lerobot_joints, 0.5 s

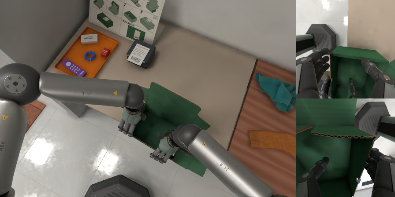R joints 100 24 -119 99 -54 17 -15, 483 -60 40, -15 22 -96, -99 -3 15, 86, tips 0 -53 145, 23 51 147, 0 51 147, -23 51 147. L joints 110 17 -122 93 -65 24 -20, 517 97 98, -12 0 -99, 99 -7 -12, 84, tips 0 51 143, 23 -51 147, 0 -51 147, -23 -51 147. Torso joints 680. Base. Camera 346 -40 942, 33 14 -93, 44 -90 2
{"right_j1.pos": 100.2, "right_j2.pos": 24.3, "right_j3.pos": -118.8, "right_j4.pos": 99.1, "right_j5.pos": -54.1, "right_j6.pos": 17.2, "right_j7.pos": -14.9, "right_grip.pos": 68, "right_thumb_x.pos": 0.0, "right_thumb_y.pos": -52.7, "right_thumb_z.pos": 145.0, "right_index_x.pos": 23.0, "right_index_y.pos": 50.6, "right_index_z.pos": 146.5, "right_middle_x.pos": 0.0, "right_middle_y.pos": 50.7, "right_middle_z.pos": 146.7, "right_ring_x.pos": -23.0, "right_ring_y.pos": 50.6, "right_ring_z.pos": 147.1, "left_j1.pos": 109.9, "left_j2.pos": 16.9, "left_j3.pos": -122.3, "left_j4.pos": 93.4, "left_j5.pos": -64.9, "left_j6.pos": 24.4, "left_j7.pos": -19.5, "left_grip.pos": 66, "left_thumb_x.pos": 0.0, "left_thumb_y.pos": 50.7, "left_thumb_z.pos": 143.4, "left_index_x.pos": 23.0, "left_index_y.pos": -50.6, "left_index_z.pos": 146.8, "left_middle_x.pos": 0.0, "left_middle_y.pos": -50.7, "left_middle_z.pos": 146.8, "left_ring_x.pos": -23.0, "left_ring_y.pos": -50.6, "left_ring_z.pos": 146.8, "t1.pos": 680.3, "forward.pos": 0.0, "left.pos": 0.0, "turn_left.pos": 0.0}

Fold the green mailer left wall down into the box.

{"right_j1.pos": 105.6, "right_j2.pos": 26.2, "right_j3.pos": -117.3, "right_j4.pos": 103.8, "right_j5.pos": -55.9, "right_j6.pos": 19.7, "right_j7.pos": -11.9, "right_grip.pos": 68, "right_thumb_x.pos": 0.0, "right_thumb_y.pos": -52.3, "right_thumb_z.pos": 144.6, "right_index_x.pos": 23.0, "right_index_y.pos": 50.2, "right_index_z.pos": 146.5, "right_middle_x.pos": 0.0, "right_middle_y.pos": 50.7, "right_middle_z.pos": 146.7, "right_ring_x.pos": -23.0, "right_ring_y.pos": 50.2, "right_ring_z.pos": 146.5, "left_j1.pos": 107.6, "left_j2.pos": 15.0, "left_j3.pos": -123.9, "left_j4.pos": 89.2, "left_j5.pos": -65.4, "left_j6.pos": 28.4, "left_j7.pos": -22.5, "left_grip.pos": 70, "left_thumb_x.pos": 0.0, "left_thumb_y.pos": 55.3, "left_thumb_z.pos": 146.4, "left_index_x.pos": 23.0, "left_index_y.pos": -50.0, "left_index_z.pos": 146.6, "left_middle_x.pos": 0.0, "left_middle_y.pos": -51.0, "left_middle_z.pos": 146.8, "left_ring_x.pos": -23.0, "left_ring_y.pos": -50.1, "left_ring_z.pos": 146.6, "t1.pos": 677.8, "forward.pos": 0.1, "left.pos": 0.0, "turn_left.pos": 0.0}
